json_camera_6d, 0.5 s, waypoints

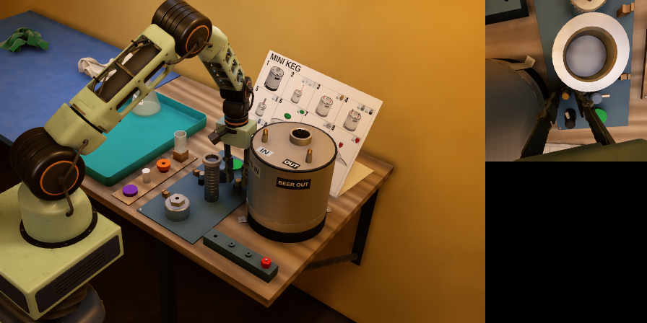R -14 43 1579, 1 82 57, -87 -28 41, 35. Base. Camera 1813, 5 -80 -60
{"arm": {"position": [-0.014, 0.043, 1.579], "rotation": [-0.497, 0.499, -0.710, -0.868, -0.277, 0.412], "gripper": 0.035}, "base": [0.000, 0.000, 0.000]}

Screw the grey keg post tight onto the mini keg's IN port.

{"arm": {"position": [-0.014, 0.060, 1.591], "rotation": [-0.497, 0.501, -0.708, -0.868, -0.278, 0.412], "gripper": 0.034}, "base": [0.000, 0.000, 0.000]}
